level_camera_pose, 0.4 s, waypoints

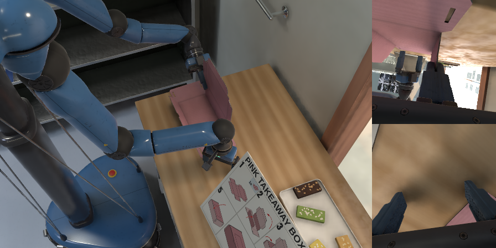R 87 1160 610, 1 100 0, -91 1 41, 94. L 48 1117 944, 31 47 -82, 93 1 36, 2. Base. Camera 1178, -3 83 56, 100 3 0
R522790403501600500409501541094 L512779486531547418593501536002 B500500500

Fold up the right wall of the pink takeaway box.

R521791405501600500409501540094 L512780486532547418593501536000
